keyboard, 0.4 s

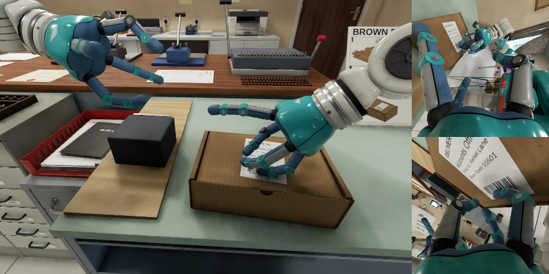R 70 203 253, -67 72 19, -27 1 -96, 10, tips 0 -12 123, 37 0 120, 0 12 123, -95 0 108. L -84 75 276, 93 31 -19, 36 -86 37, 60, tips 0 37 123, 92 0 112, 0 -37 123, -97 0 108. Base. Head 17 33. Camera 1049, 0 55 84, 100 0 0

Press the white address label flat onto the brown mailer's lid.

R> d4 r2 w41 x1 index -8 0 0 L> index -1 0 1
